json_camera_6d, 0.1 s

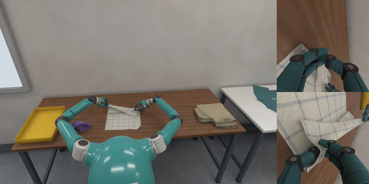R -22 163 1713, -77 43 47, -60 -74 -30, 0, tips 0 -5 145, 12 -1 146, -12 2 147. L -299 115 1705, 36 23 91, 32 -94 11, 0, tips 0 1 143, 12 2 144, -12 0 146. Base. Camera 1877, 0 -85 -52
{"right": {"position": [-0.022, 0.163, 1.713], "rotation": [-0.215, 0.514, -0.830, -0.601, -0.740, -0.302], "gripper": 0.000, "thumb": [0.000, -0.005, 0.145], "index": [0.012, -0.001, 0.146], "middle": [-0.012, 0.002, 0.147]}, "left": {"position": [-0.299, 0.115, 1.705], "rotation": [-0.877, -0.252, 0.410, 0.321, -0.941, 0.108], "gripper": 0.000, "thumb": [0.000, 0.001, 0.143], "index": [0.012, 0.002, 0.144], "middle": [-0.012, 0.000, 0.146]}, "base": [0.000, 0.000, 0.000]}

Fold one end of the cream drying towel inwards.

{"right": {"position": [-0.023, 0.157, 1.715], "rotation": [-0.215, 0.515, -0.830, -0.602, -0.739, -0.303], "gripper": 0.000, "thumb": [0.000, 0.019, 0.129], "index": [0.012, -0.019, 0.134], "middle": [-0.012, -0.020, 0.135]}, "left": {"position": [-0.301, 0.100, 1.724], "rotation": [-0.877, -0.253, 0.408, 0.321, -0.941, 0.107], "gripper": 0.000, "thumb": [0.000, -0.019, 0.130], "index": [0.012, 0.015, 0.135], "middle": [-0.012, 0.017, 0.136]}, "base": [0.000, 0.000, 0.000]}
